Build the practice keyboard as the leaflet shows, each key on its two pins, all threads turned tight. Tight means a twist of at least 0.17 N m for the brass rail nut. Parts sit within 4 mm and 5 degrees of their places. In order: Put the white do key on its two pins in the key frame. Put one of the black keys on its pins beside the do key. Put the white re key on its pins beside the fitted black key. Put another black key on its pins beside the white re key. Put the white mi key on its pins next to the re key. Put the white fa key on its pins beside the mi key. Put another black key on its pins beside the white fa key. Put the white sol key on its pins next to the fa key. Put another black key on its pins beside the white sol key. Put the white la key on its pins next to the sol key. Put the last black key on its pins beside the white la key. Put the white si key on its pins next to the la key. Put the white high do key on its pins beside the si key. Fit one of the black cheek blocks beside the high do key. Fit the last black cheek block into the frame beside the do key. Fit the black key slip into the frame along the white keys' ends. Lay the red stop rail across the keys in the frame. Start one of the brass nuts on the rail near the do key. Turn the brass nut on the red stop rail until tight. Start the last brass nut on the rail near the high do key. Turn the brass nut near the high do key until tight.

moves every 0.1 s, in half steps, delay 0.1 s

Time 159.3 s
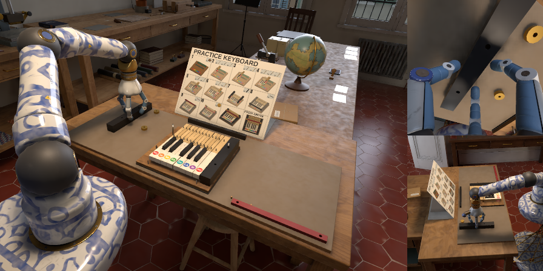C533 R430636498500600500588500452057t500464647i532519647m468519647e394553428

hold
hold
Rt500514500i496497500m504497500
hold
Rt500514500
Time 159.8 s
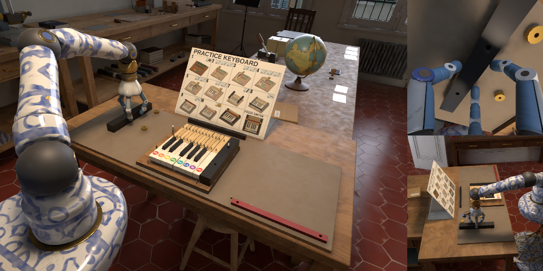C533 R430636498500600500588500452051t500470647i530517647m470518647e394553428

R501500499t500516498i497498499m503498499
Rt500517497i496496499m505496499
Rt500520494i495494498m506493498
Rt500522491i494489497m507489497
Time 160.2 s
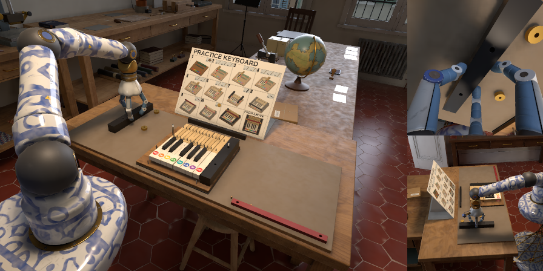C533 R430636498500600501588500452047t500476649i529520647m471520647e393553428

Rt500522488i493485496m508485496
Rt500520489i492481495m508481495
hold
hold
hold
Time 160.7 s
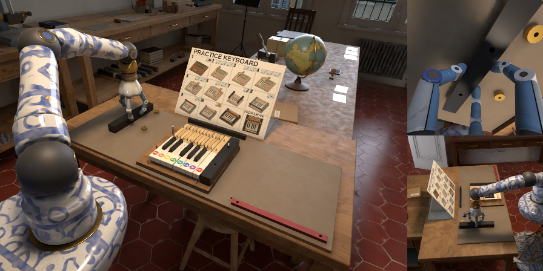C533 R430636498500600500588500452046t500476648i529519647m471519647e394553428

R499484501
R499464501
R500434500
R503412497
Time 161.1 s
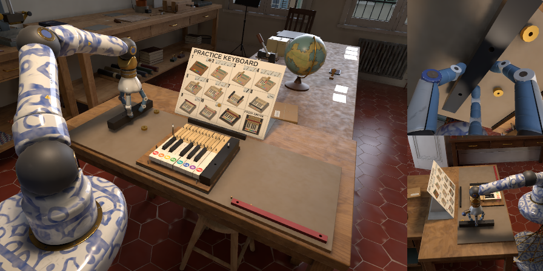C533 R430631498500600500588500452046t500475648i529518647m471518647e394551427

R514410483e509466480
R530426465
R554456438
R576484417
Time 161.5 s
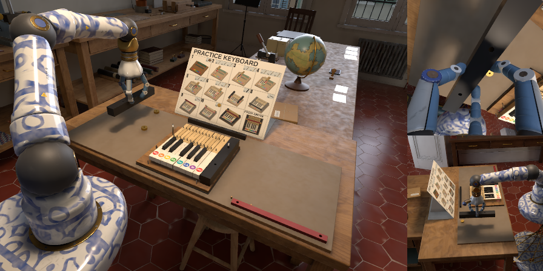C533 R435614493500600501588500452046t500475648i529518647m471518647e395544422

R587496406497498500500
R587500403e521460468
R588500402e523464469
R587500403e528466472
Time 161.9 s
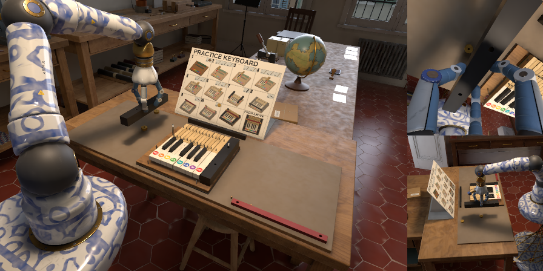C533 R453614473500600500588500453046t500475648i529518647m471518647e400533414

R581500409e531470475
R573502420e531476480
R548510447e520490492
R524518473e508500503
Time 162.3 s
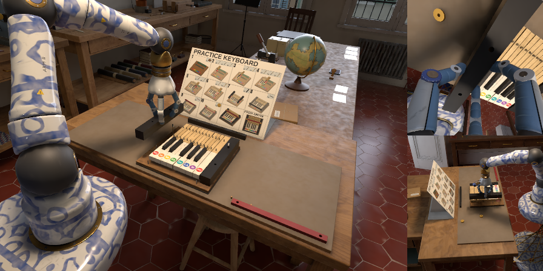C533 R469614454499600500588500452046t500475648i529518647m471518647e406526409

Re501504504
R501504499500498500500
hold
hold
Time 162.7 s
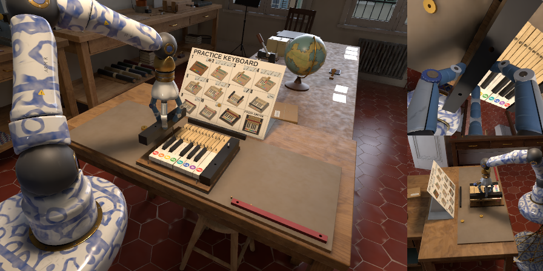C533 R470617453499600500588500453046t500475648i529518647m471518647e408527409

R499504501
R500508503
R500510503
R500508500
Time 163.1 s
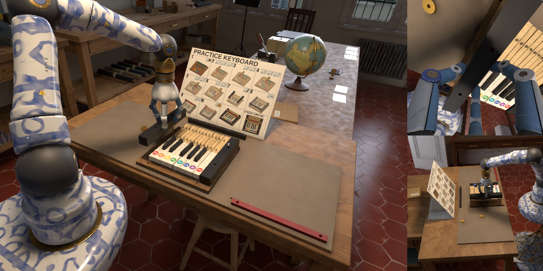C533 R470618453500600500588500453046t500475648i529518647m471518647e408527409

R499508499
R500510500
R500514500
R500516500
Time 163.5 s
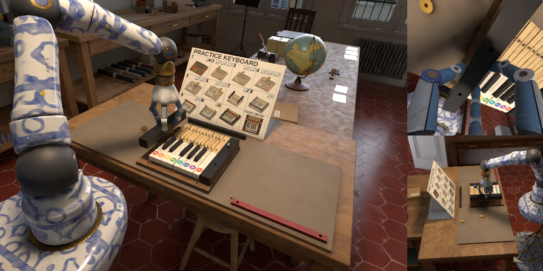C533 R470620453500600500588500453046t500475648i529518647m471518647e408528410

R500514500
R500512500
R500508500
hold
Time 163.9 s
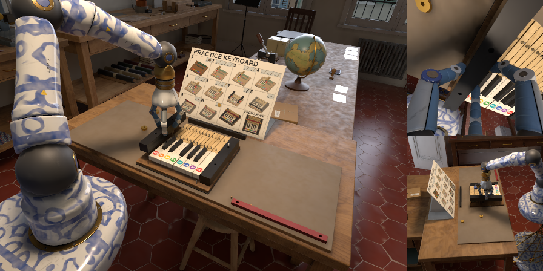C533 R470623453500600500588500453045t500475648i527517646m471518647e408528411

hold
R501490501500502500500
R501478501
R501470501500500500500
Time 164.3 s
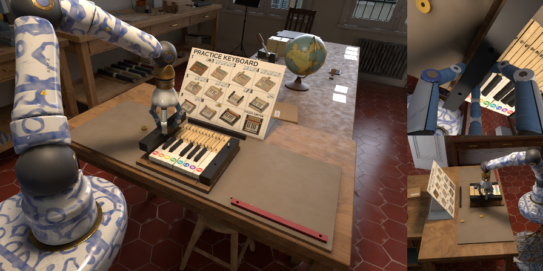C533 R470622453500600500588500452045t500475648i527517646m472518647e408528411

R501468501
R500480500
hold
R500498500
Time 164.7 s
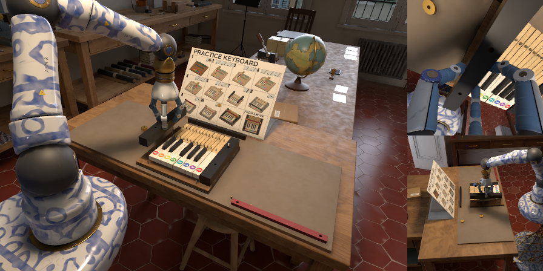C533 R470617453500600500588500453045t500475648i528517646m472518647e408526409

hold
hold
R500502500497500506500
R501506501496500510500
R503508500496500507500
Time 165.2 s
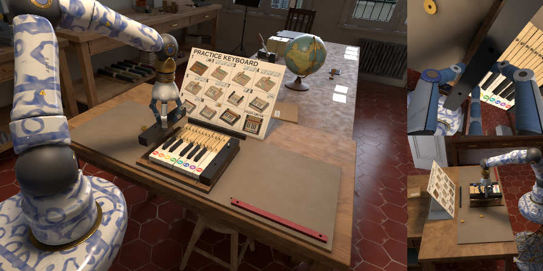C533 R470618453497600499588502453045t500475648i528517646m472518647e409527409

hold
R500500500
R500500500
R500506500
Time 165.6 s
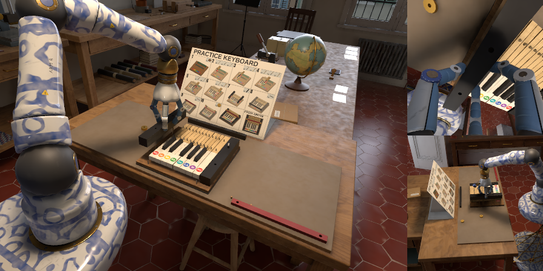C533 R471619453495600498588503453045t500475648i528517646m472518647e410528411

R499510499
R500514500
R500516500
R500514500
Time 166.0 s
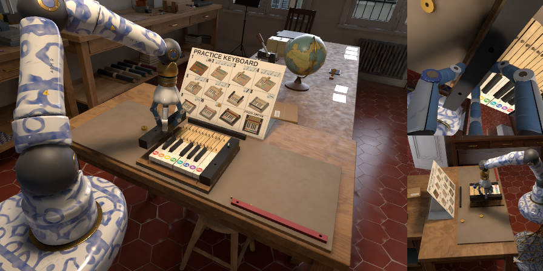C533 R470621453495600498588503453045t500475648i528517646m472518647e411529412

R500512500
hold
hold
hold
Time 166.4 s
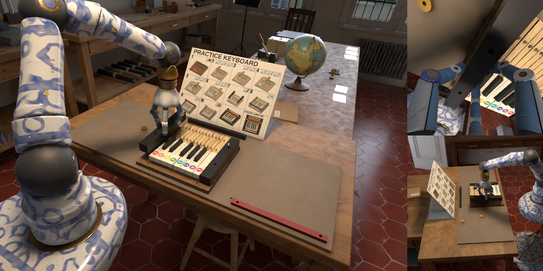C533 R470623453495600498588503453044t500474648i527517646m472517647e411529413

R501490501
R501478501e494498497
R500472500
R500472500
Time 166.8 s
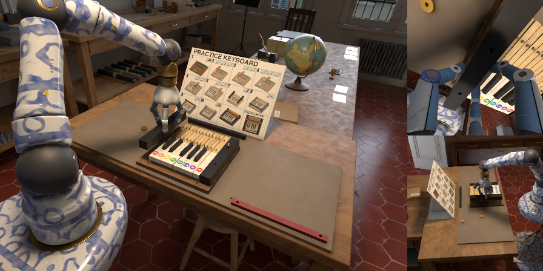C533 R470620453495600498588503453044t500474648i527517646m472517647e410529412

R500482500
R500492500
hold
hold
R501502499497500503500
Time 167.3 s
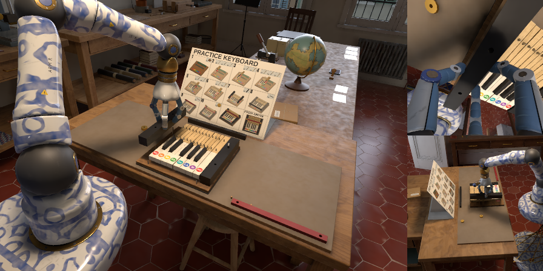C533 R470617453495600498588503453044t500474648i527517646m472517647e410528411

R501506499496500504500
R501508499
R499506499
R499506499
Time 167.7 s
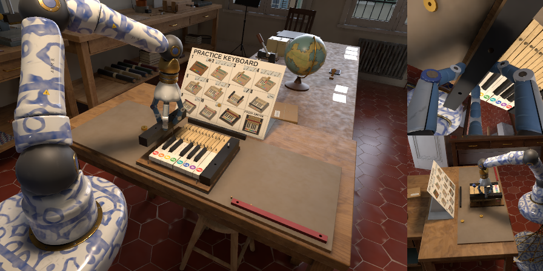C533 R471619453493600496588504453044t500474648i527517646m472517647e411529413

R500508500
R500508500
R500508500
hold
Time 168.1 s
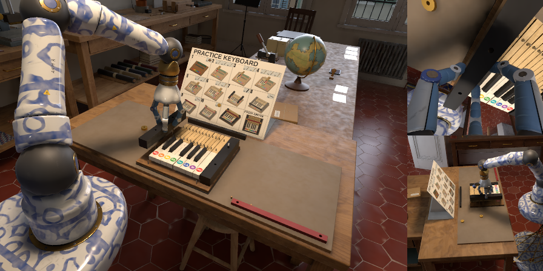C533 R470620453493600496588504453044t500474648i527517646m472517647e411529413

hold
hold
R500502500
R500506500
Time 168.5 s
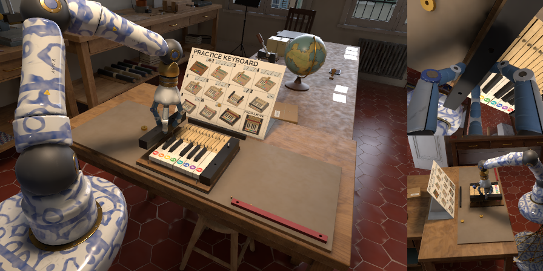C533 R470621453493600496588504453044t500474648i527517646m472517647e411530414

R500508500
R500506500
hold
R501500499
